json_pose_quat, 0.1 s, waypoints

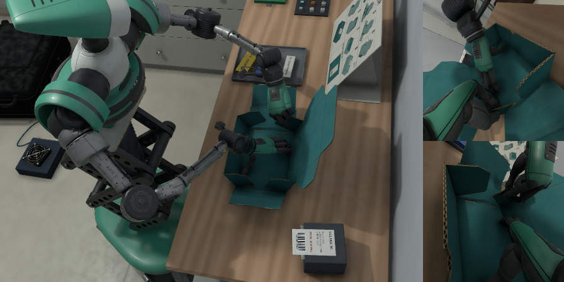R 518 6 -3, 12 -8 -99, 63 78 2, 96, tips 14 -37 105, 21 130 107, 4 131 108, -12 130 105, -30 124 85. L 555 137 66, 34 13 -93, -13 99 9, 0, tips 13 -35 124, 23 -48 125, 5 -50 124, -10 -43 56, -22 -42 51. Base. Camera 744 -859 1290, -26 56 -79, 95 29 -11
{"right": {"position": [0.518, 0.006, -0.003], "rotation": [0.071, 0.334, 0.940, -0.017], "gripper": 0.096, "thumb": [0.014, -0.037, 0.105], "index": [0.021, 0.130, 0.107], "middle": [0.004, 0.131, 0.108], "ring": [-0.012, 0.130, 0.105], "little": [-0.030, 0.124, 0.085]}, "left": {"position": [0.555, 0.137, 0.066], "rotation": [0.176, -0.056, 0.981, 0.058], "gripper": 0.000, "thumb": [0.013, -0.035, 0.124], "index": [0.023, -0.048, 0.125], "middle": [0.005, -0.050, 0.124], "ring": [-0.010, -0.043, 0.056], "little": [-0.022, -0.042, 0.051]}, "base": [0.000, 0.000, 0.000]}

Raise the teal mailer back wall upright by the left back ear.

{"right": {"position": [0.515, 0.003, -0.009], "rotation": [0.091, 0.333, 0.938, -0.032], "thumb": [0.016, -0.035, 0.107], "index": [0.021, 0.129, 0.107], "middle": [0.003, 0.127, 0.111], "ring": [-0.013, 0.130, 0.105], "little": [-0.030, 0.125, 0.083]}, "left": {"position": [0.546, 0.135, 0.056], "rotation": [0.171, -0.055, 0.982, 0.058], "thumb": [0.019, -0.046, 0.120], "index": [0.021, -0.043, 0.123], "middle": [0.005, -0.049, 0.124], "ring": [-0.010, -0.043, 0.055], "little": [-0.021, -0.041, 0.051]}}
